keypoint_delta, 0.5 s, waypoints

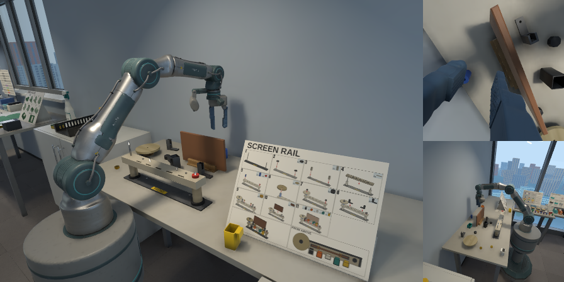R -11 381 1269, -4 100 -2, -99 -4 -15, 39. Base. Camera 588, -2 34 94, 100 7 0

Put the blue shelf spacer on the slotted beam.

R523613590509498501508502507 B500500500
